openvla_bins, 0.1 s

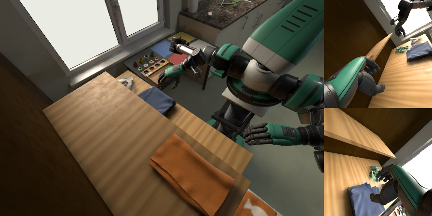R 32 -119 800, -21 58 79, -98 -8 -20, 52, tips 15 14 125, 21 80 125, 4 80 125, -12 81 121, -27 83 109. L 352 113 571, -42 44 79, 88 40 24, 41, tips 15 -19 124, 21 -75 125, 4 -75 125, -13 -76 122, -28 -78 109. Base. Camera 949, -6 -58 -81

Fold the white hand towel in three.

128 128 129 128 128 128 137 128 128 128 128 128 128 128 128 128 128 128 128 128 128 128 128 128 128 128 128 128 109 128 128 128 128 128 128 128 128 128 128 128 128 128 128 128 128 128 128
